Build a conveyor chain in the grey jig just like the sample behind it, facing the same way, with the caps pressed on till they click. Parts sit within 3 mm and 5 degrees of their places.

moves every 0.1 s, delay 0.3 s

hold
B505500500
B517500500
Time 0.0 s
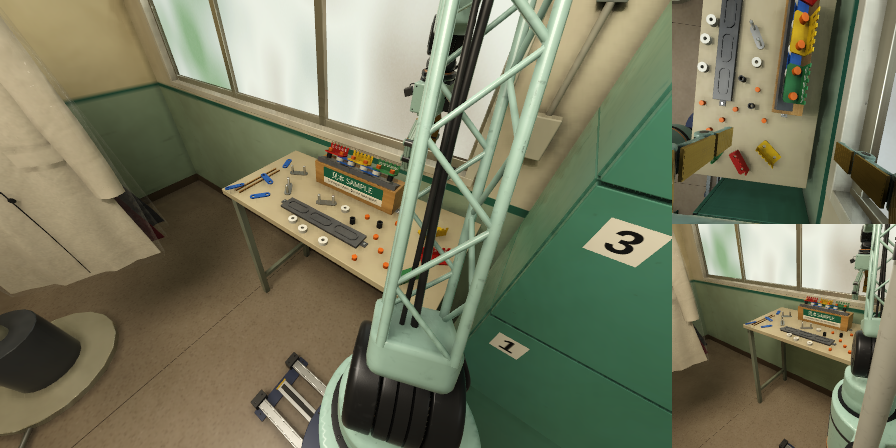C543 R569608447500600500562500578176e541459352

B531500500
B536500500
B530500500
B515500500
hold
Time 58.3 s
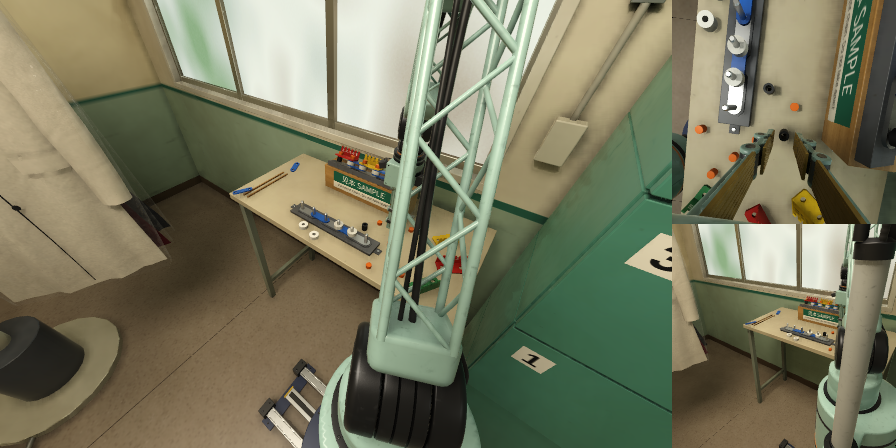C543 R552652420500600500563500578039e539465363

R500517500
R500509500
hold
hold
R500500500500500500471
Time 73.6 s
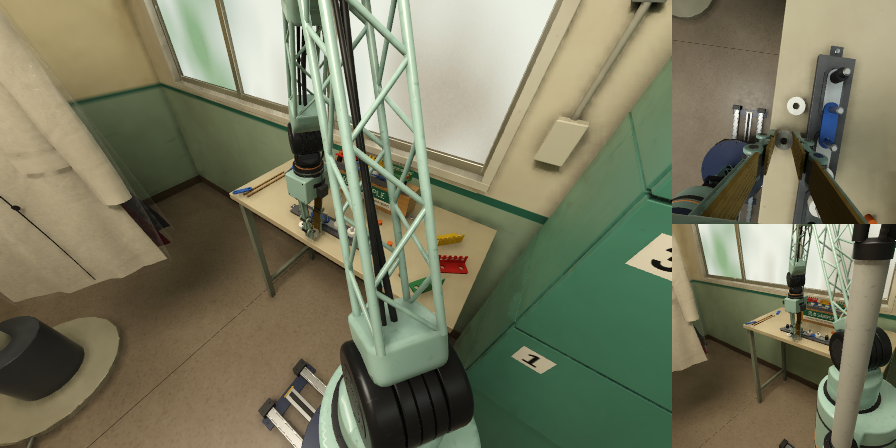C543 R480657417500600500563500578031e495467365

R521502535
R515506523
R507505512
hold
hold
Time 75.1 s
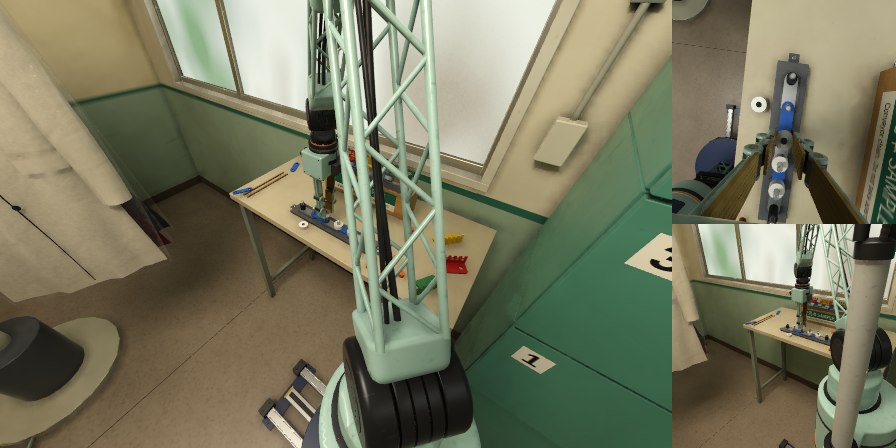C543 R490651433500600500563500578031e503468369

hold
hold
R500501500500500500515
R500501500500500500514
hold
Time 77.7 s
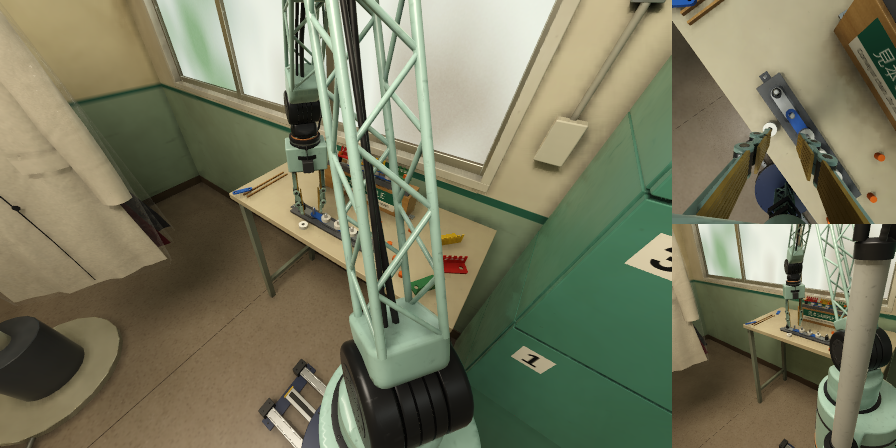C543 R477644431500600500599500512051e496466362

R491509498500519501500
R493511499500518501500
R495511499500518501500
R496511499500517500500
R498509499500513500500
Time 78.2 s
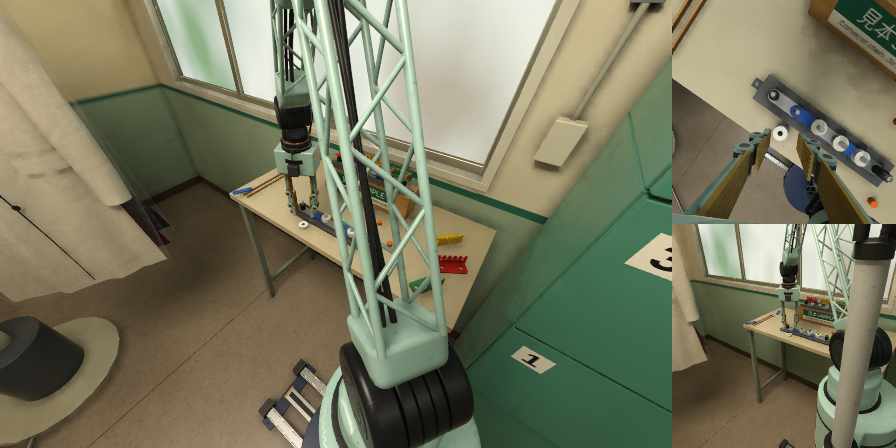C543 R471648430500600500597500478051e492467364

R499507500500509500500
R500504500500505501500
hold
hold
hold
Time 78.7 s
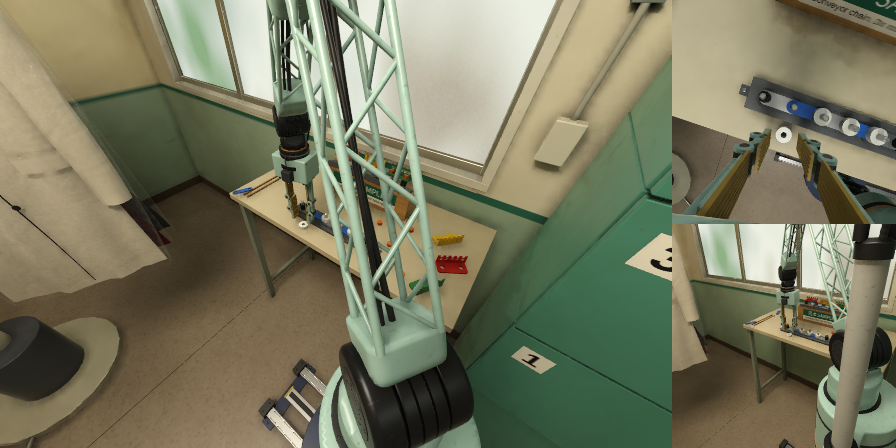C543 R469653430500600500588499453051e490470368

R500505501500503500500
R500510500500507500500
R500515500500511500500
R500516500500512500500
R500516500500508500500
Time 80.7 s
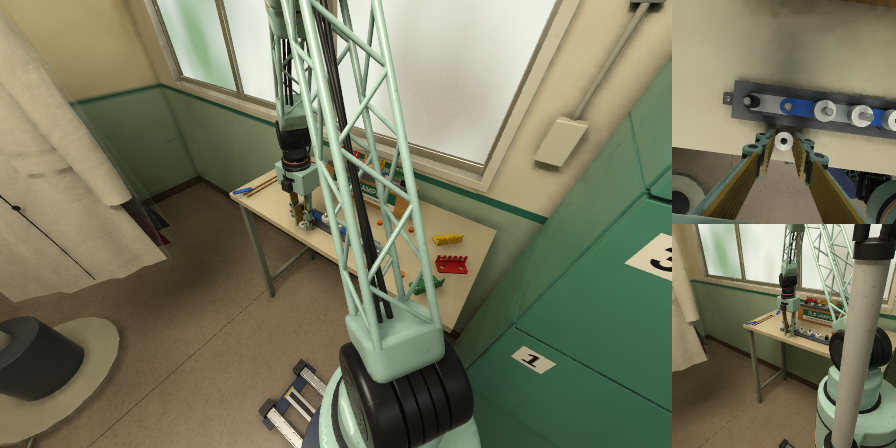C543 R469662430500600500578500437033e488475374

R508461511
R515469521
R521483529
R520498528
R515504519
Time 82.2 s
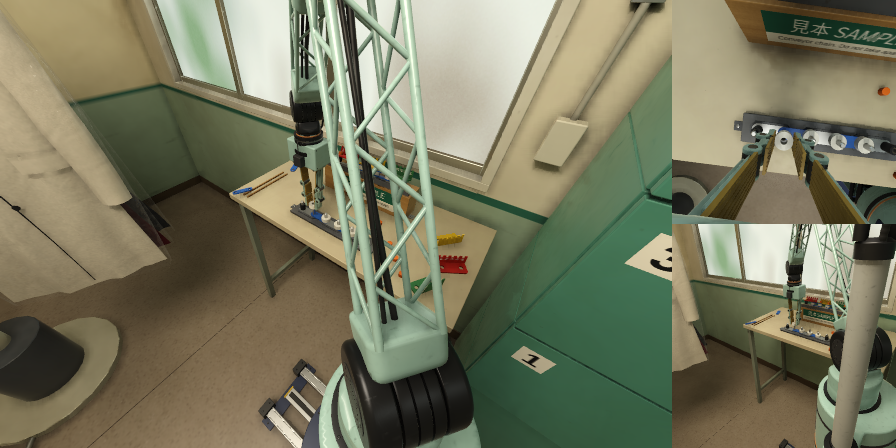C543 R479648442500600500578500437033e497471371

R500520500
R500509500
R500502500
R500501500
hold
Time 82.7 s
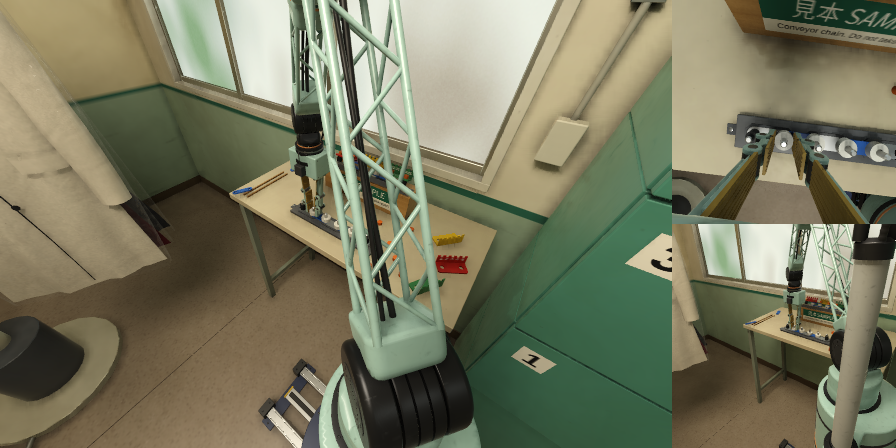C543 R479656442500600500578500437033e496475376

hold
R500501500500500500515
R500501500500500500512
hold
hold
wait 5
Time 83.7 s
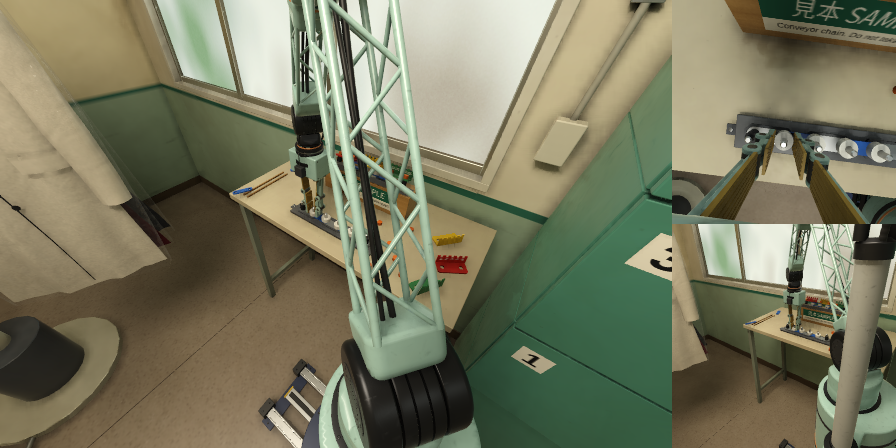C543 R479657443500600500578500437040e496475377

hold
R500487500
R499474502
R496466514500497500500
R491471530500495500503
R487482543499494499500
R484492551499494499497
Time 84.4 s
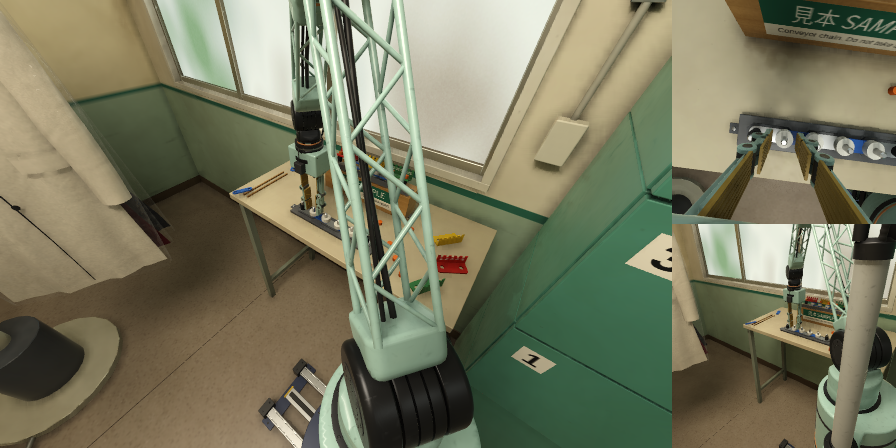C543 R479652443500600500578501437045e496473374

R482499555500493500500
R482501555501493501500
R482501555501493501500
R482502555501493500500
R482501555502493500500
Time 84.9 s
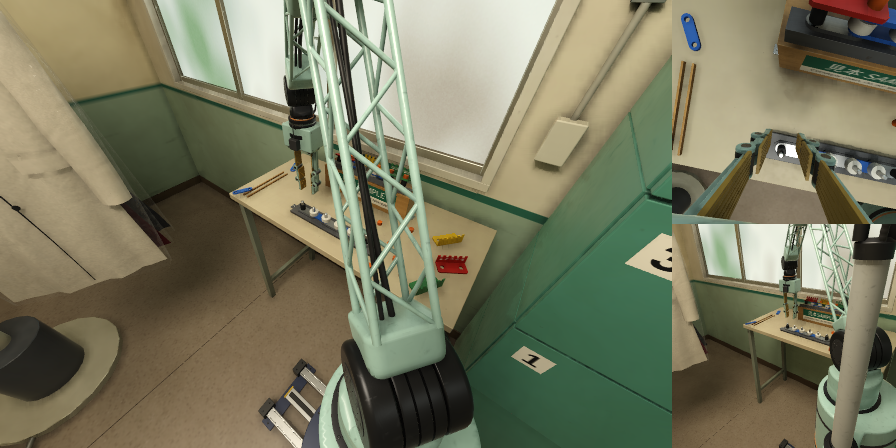C543 R472643464501600499584499445044e494478380

R482501555503493501500
R483502556503493501500
R482502556502493501500
R482502555502493501500
R482502555503493501500
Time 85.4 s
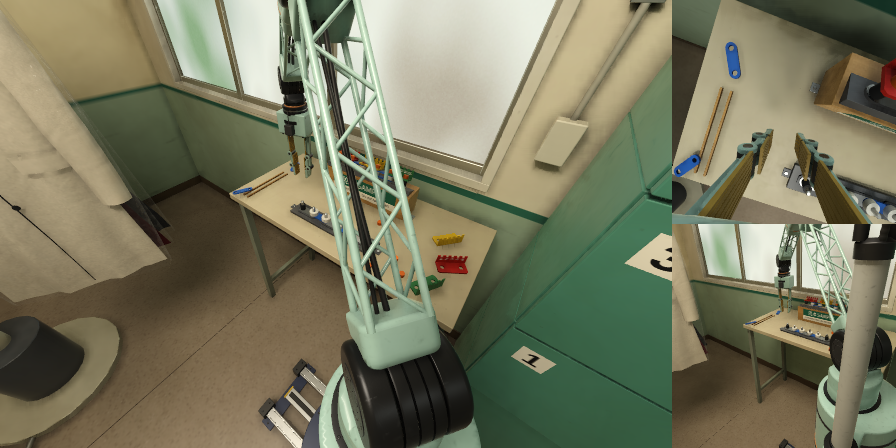C543 R464642492501600498590498456044e489495397

R482504554503493501500
R482506552503493501500
R484512547502493501500
R486517542503494501500
R489521534503495501500
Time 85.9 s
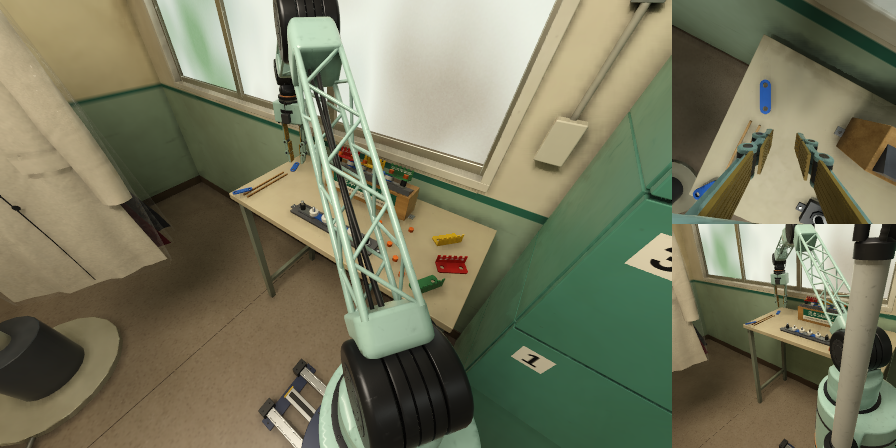C543 R455642521500600498595499468044e484519415

R493523522503496501500
R496520512502497500500
R498511505
hold
hold
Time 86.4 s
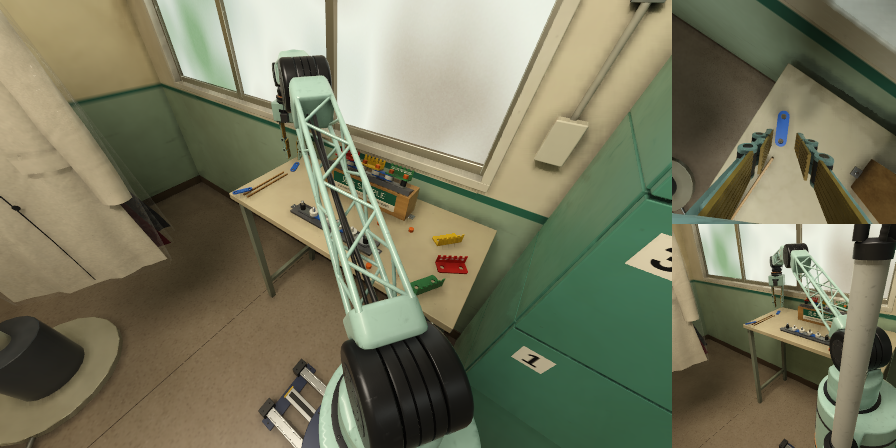C543 R450650539500600498597499478044e480547428

hold
R499513500
R499523500
R499527500
R500519500
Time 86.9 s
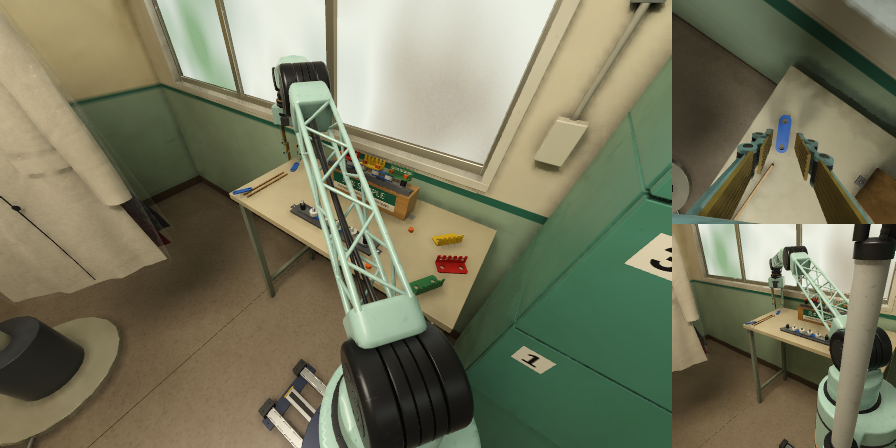C543 R449653540500600499598500479044e480549428

R500510500
hold
hold
R500501500500500500471
hold
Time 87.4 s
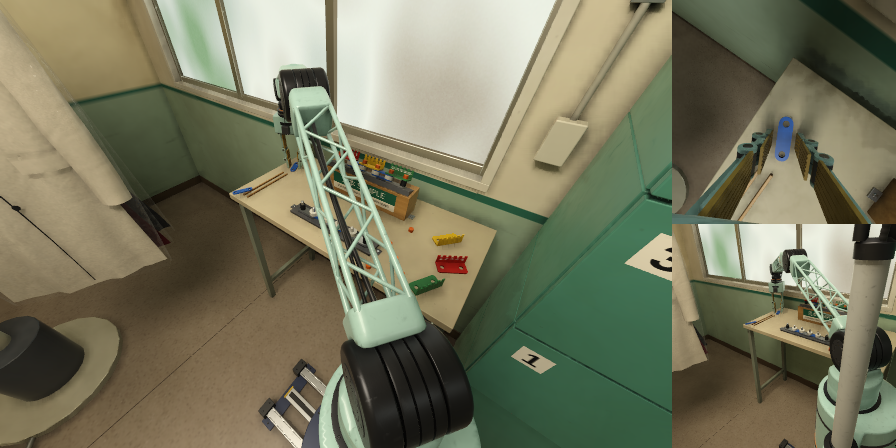C543 R449663540500600499598499479044e479553430

hold
hold
hold
hold
hold
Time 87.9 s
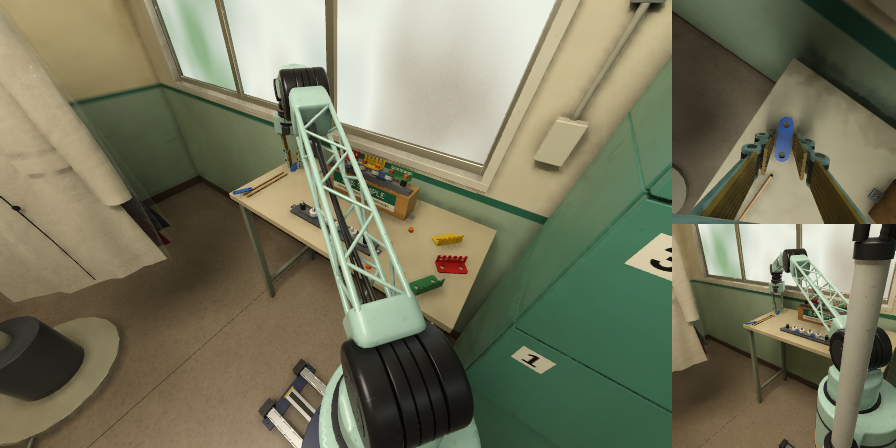C543 R449663540500600500598500479028e479552430

hold
R501487499500498500500
R502473496500495500500
R505460486500490500500
R508461476500487500500
R510471472500489500500
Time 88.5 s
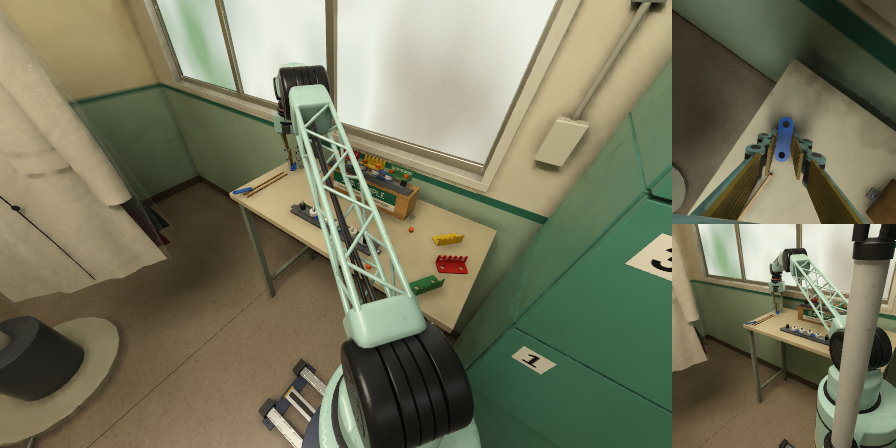C543 R449660540500600500598500481027e479551429

R509482476499492500500
R505495486
R502499494
hold
hold
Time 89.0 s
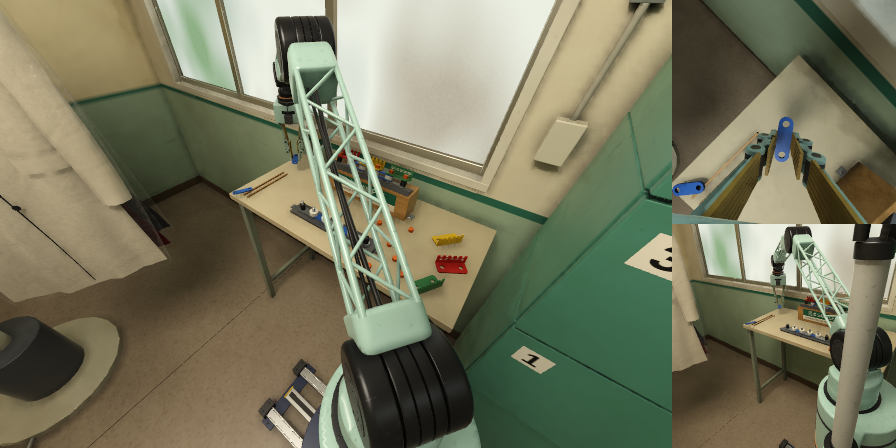C543 R453646529500600502600500498027e482527419

R504498488500496500500
R509497474500492500500
R515495459501488500500
R518497451500486500500
R520499445499485500500
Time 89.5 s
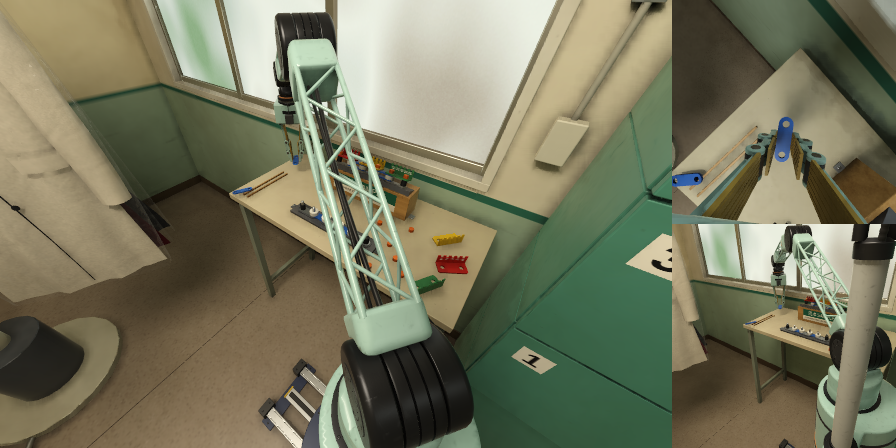C543 R454646525500600499600500502027e483526418

R520498445498485499500
R520499445497485499500
R519499446496485499500
R520499446497484499500
R520499446497484499500
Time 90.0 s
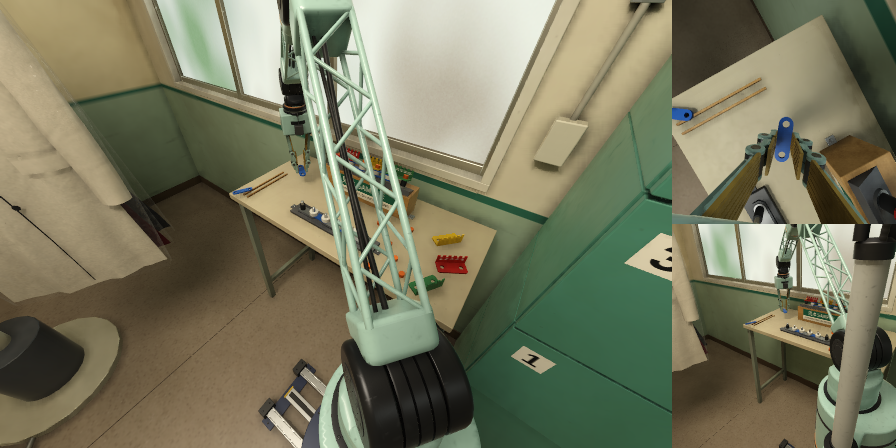C543 R463645499499600503596500528027e488500401

R520499446497485499500
R520499447497485499500
R520499446497485499500
R520500446498484499500
R519501447498485499500
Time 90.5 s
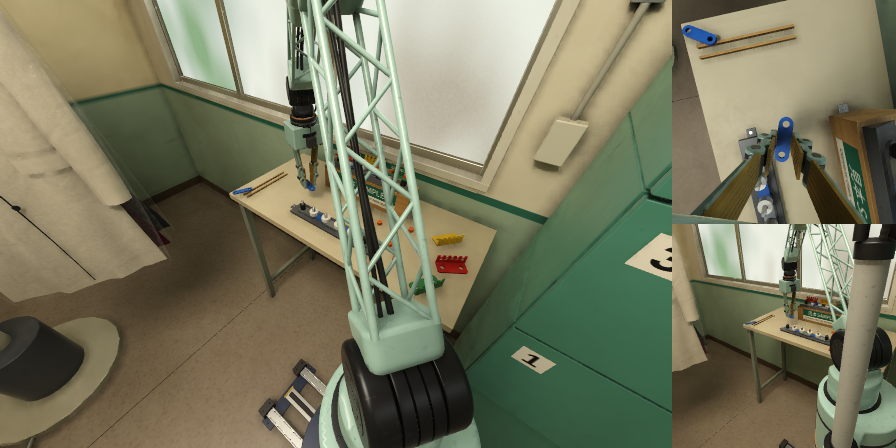C543 R472645473499600502586500551027e494482385

R518502450497486499500
R514504460497488499500
R510505473497492499500
R505504487497496499500
hold
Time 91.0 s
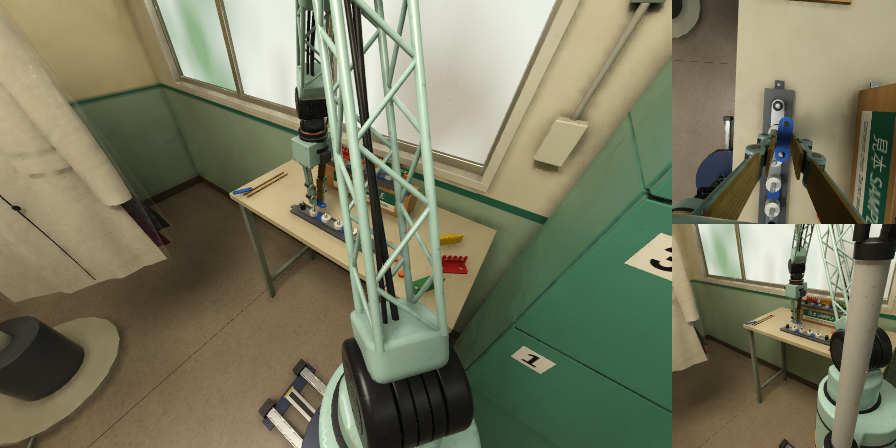C543 R483646443499600502567499574027e499470370

hold
hold
hold
hold
R500503500
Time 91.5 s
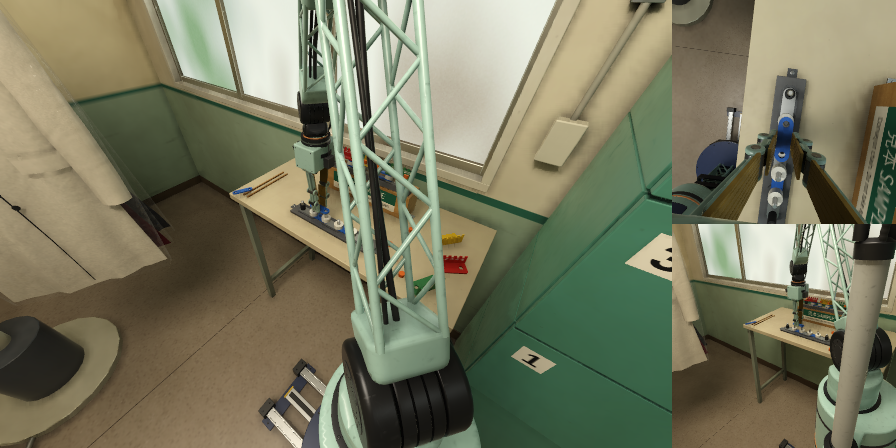C543 R484647438500600499562500578027e500468368

R500506501
R500508501
R500508500
R500510500
R500511500
R500509500
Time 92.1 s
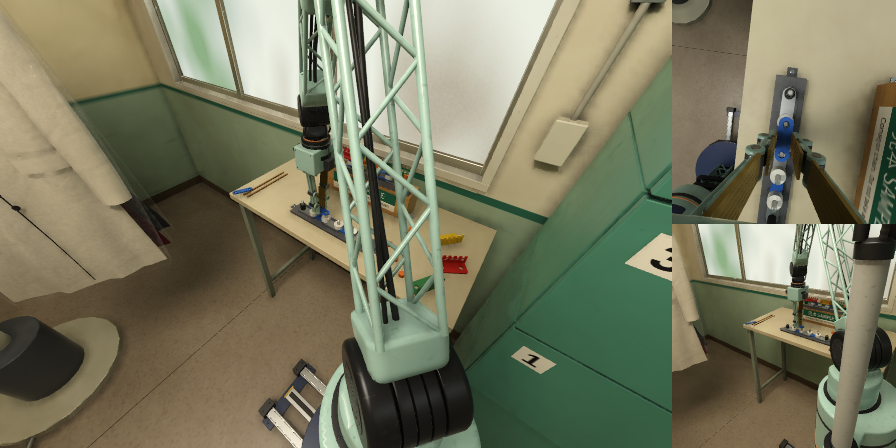C543 R484649438500600499563501578027e500470370

R500505500
R500503500
R500501500
hold
hold
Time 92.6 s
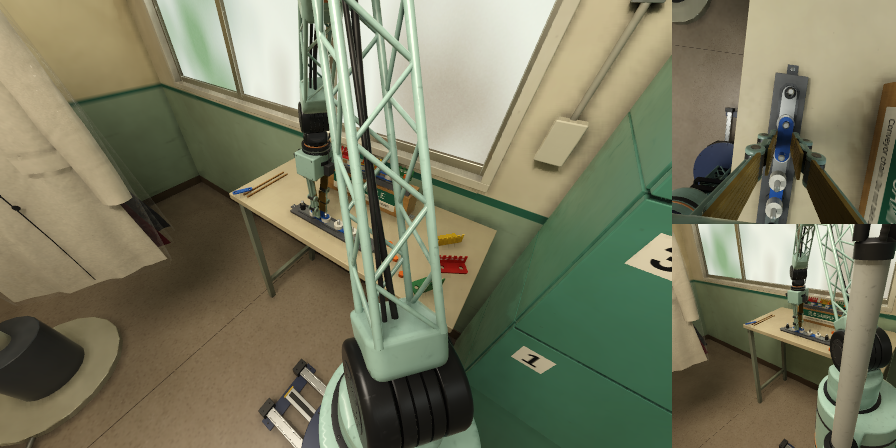C543 R484654438500600500563500578027e499472373

R500501500500500500515
R500501500500500500511
hold
hold
hold
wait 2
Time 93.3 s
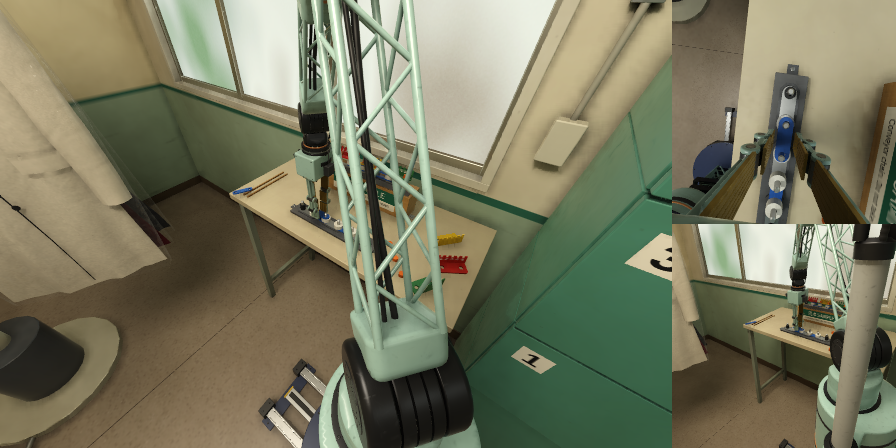C543 R484654438500600500563500578038e499472373

hold
R500487500
R497476502500498500503
R482472509501492501500
R466479517501487502500
R455488522501484502496
R451494525501482503500
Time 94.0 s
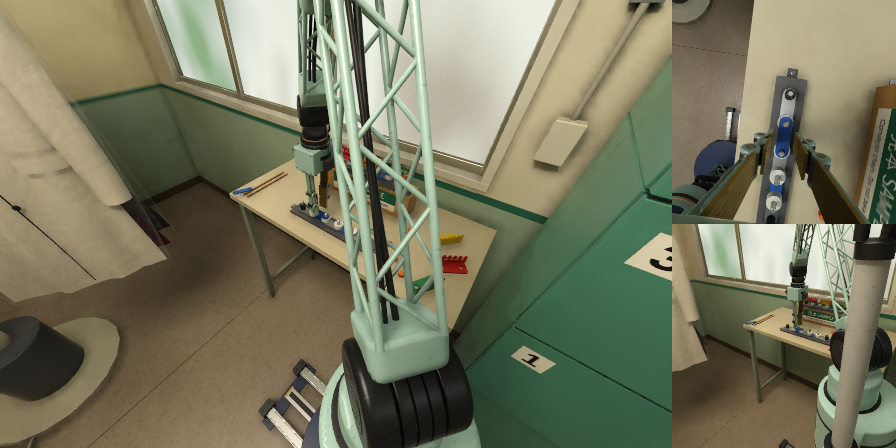C543 R483647439500600500561500579038e499470370

R450500526501482504500
R449500526502482505500
R450501525502483505500
R449501525502483505500
R450501525502482505500
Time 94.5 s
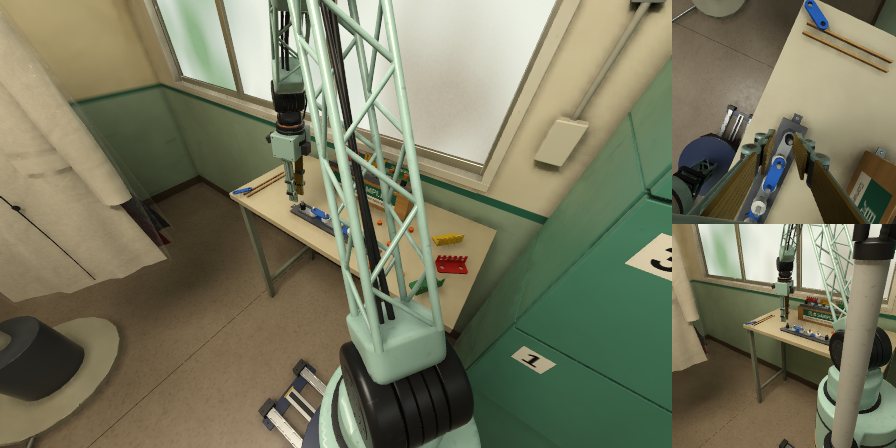C543 R460643451496600501535501594036e491472371

R450500525501482506500
R450501526501483506500
R450502526501483506500
R449501525501483506500
R450501525501483506500
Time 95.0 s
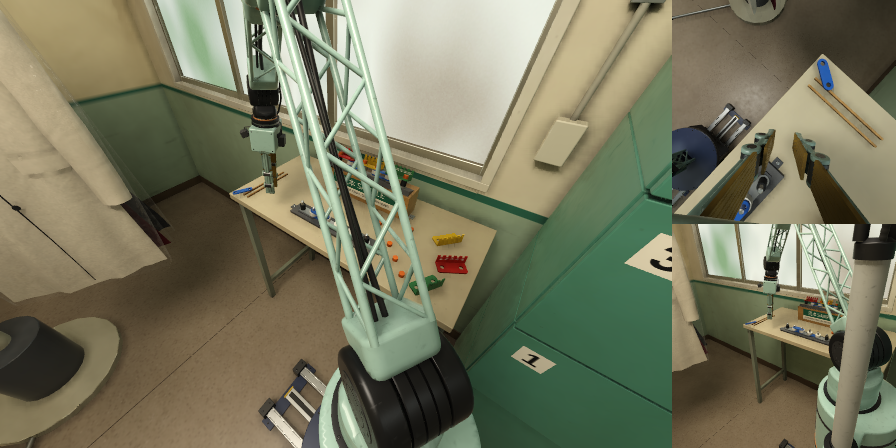C543 R435642464490599499504501600036e479482380

R449502525500482506500
R450504525500483505500
R452509525500483505500
R455513522500484506500
R467517517500488505500
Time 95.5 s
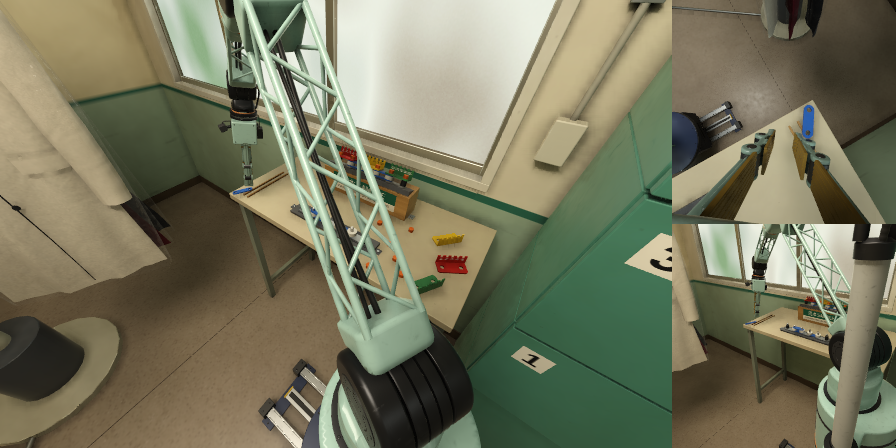C543 R409643477485599494472502596036e467496390

R481518510501491504500
R492512504
R498505501501499503500
hold
hold
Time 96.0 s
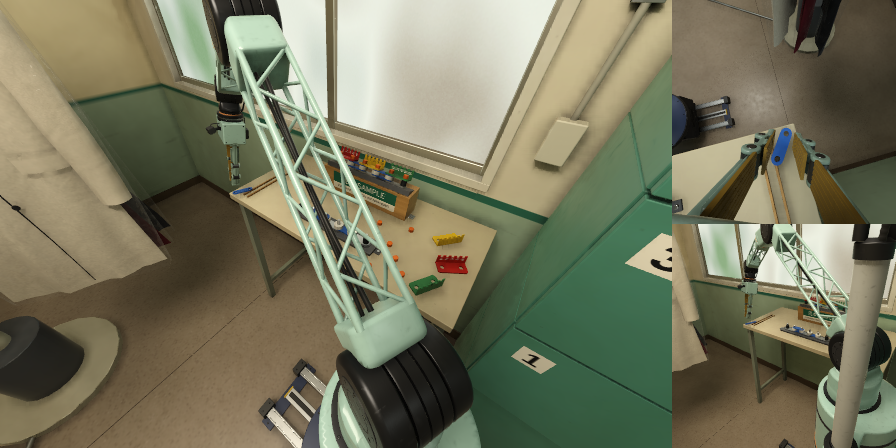C543 R392650486482598488451502587036e457515401

R501504500501502498508
R503506501502504494500
R503510502502506490500
R504512503503507488500
R505514503502509486500
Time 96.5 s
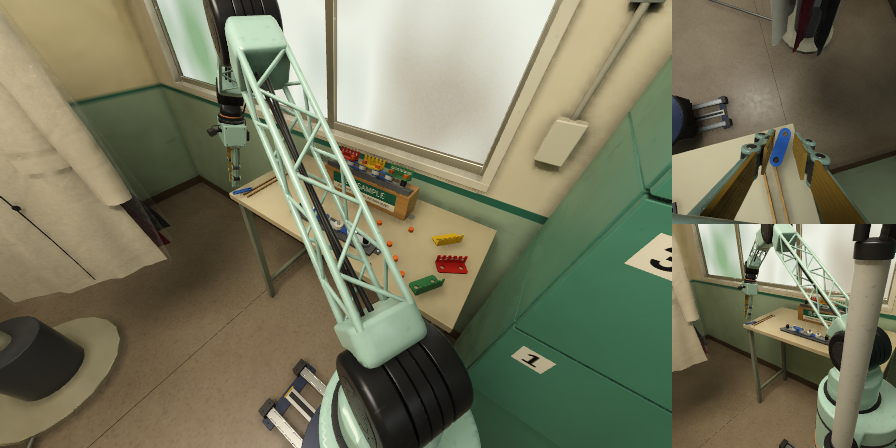C543 R393651486482598490453501588036e457515401

R506514502502509486500
R504513503502508486500
R504512502502507488500
R502511501501504491500
R501509500501502495500
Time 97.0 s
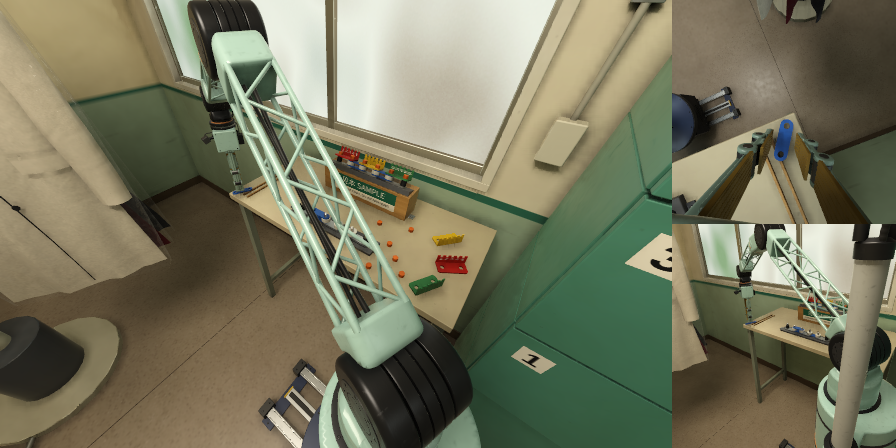C543 R395657487502600493466507594044e449521401

R500507500
hold
hold
R500501500500500499471
hold
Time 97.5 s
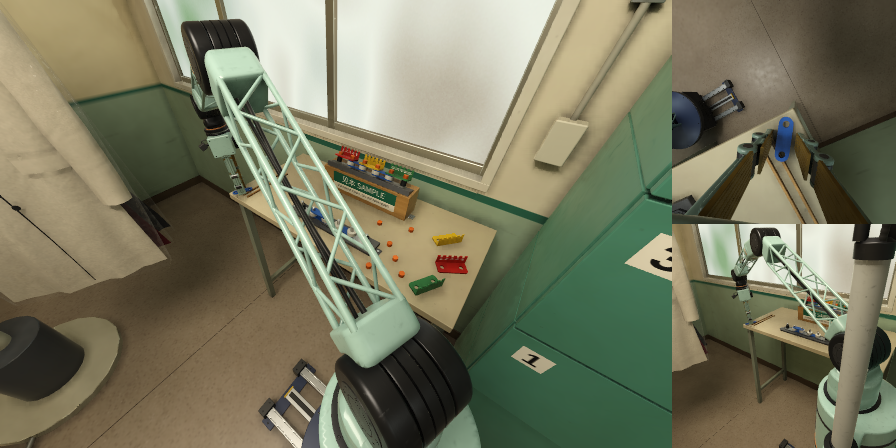C543 R396661487512599494473509596044e443528402

R500501501500500500500
hold
hold
hold
hold
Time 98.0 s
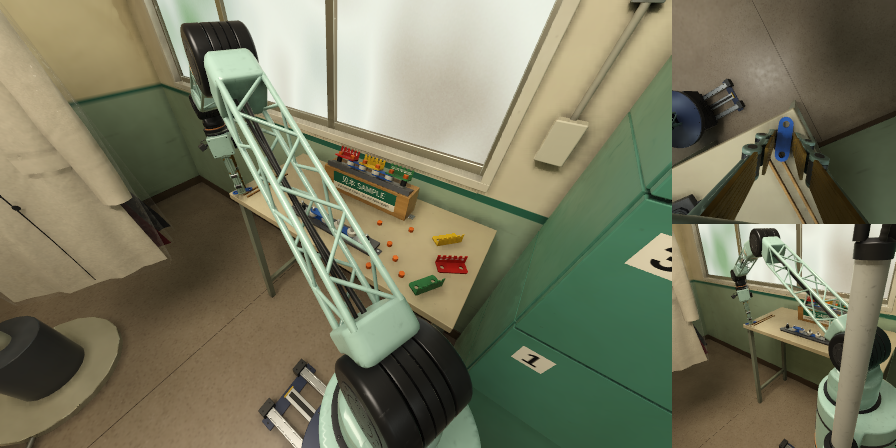C543 R396661487513599494473510596028e443528402

hold
R501488499500502501500
R504474497500504501500
R514461491501507501500
R524462486501509501500
R527473484500508501500
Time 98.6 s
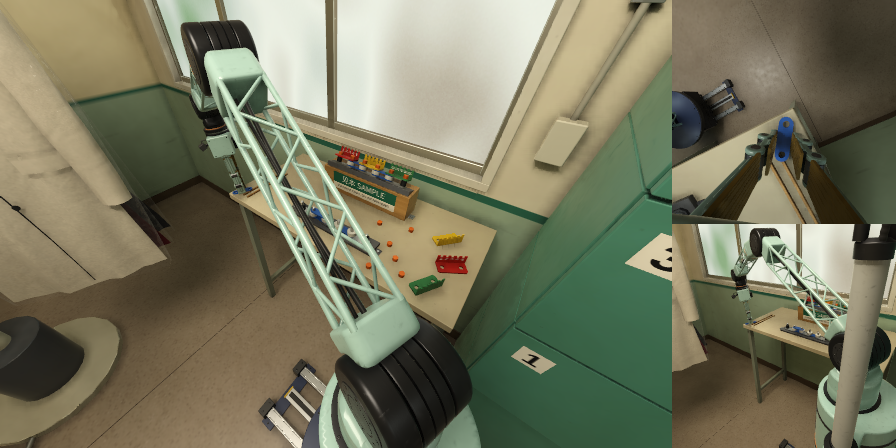C543 R396661487512599494474509596027e443527401

R523485487499506500500
R512496493498503499500
R504499497
hold
hold
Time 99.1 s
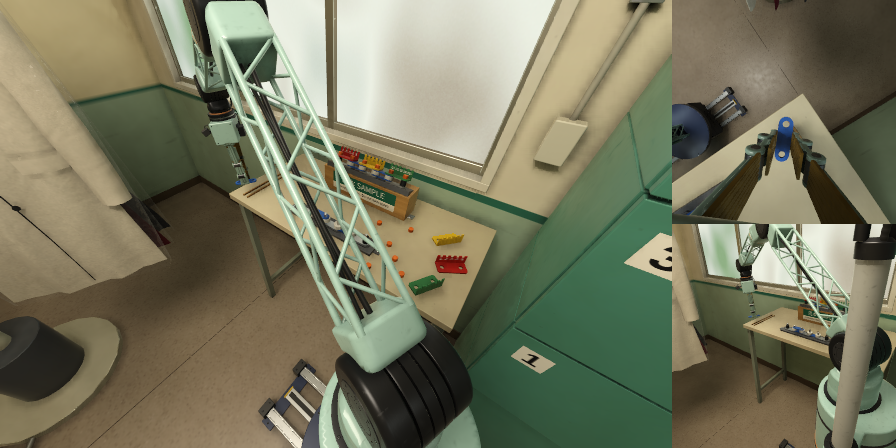C543 R406645481508600495486506599027e453509394

R511499494500503500500
R524498487501506501500
R537497478501508502500
R544498473501510502500
R548499471500511501500
